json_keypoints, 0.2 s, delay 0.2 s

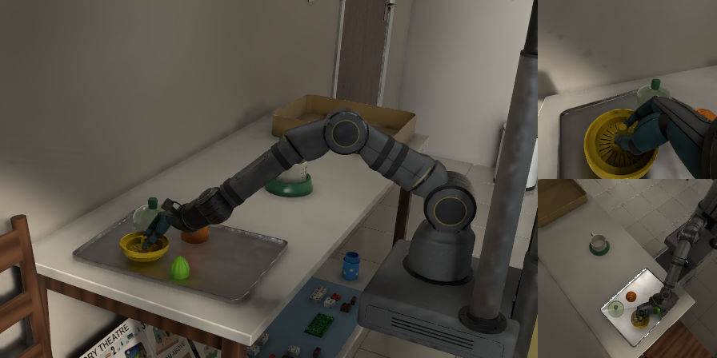R 680 195 40, 52 43 -74, 64 -77 0, 3, tips 13 29 104, 13 52 105, 6 37 60. Base. Camera -130 1354 782, 38 -85 -38, -90 -43 6
{"arm": {"points": [617.4, 143.5, 129.0, 672.0, 204.1, 40.3, 687.0, 186.3, 40.3], "thumb": [12.7, 28.6, 104.0], "index": [12.9, 52.3, 104.9], "middle": [5.7, 36.7, 59.6]}, "base": [0.0, 0.0, 0.000]}

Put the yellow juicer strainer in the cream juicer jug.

{"arm": {"points": [609.3, 104.8, 208.3, 664.9, 164.4, 119.7, 678.1, 148.6, 119.7], "thumb": [13.2, 38.3, 100.7], "index": [14.1, 42.7, 102.1], "middle": [5.7, 36.8, 55.8]}}
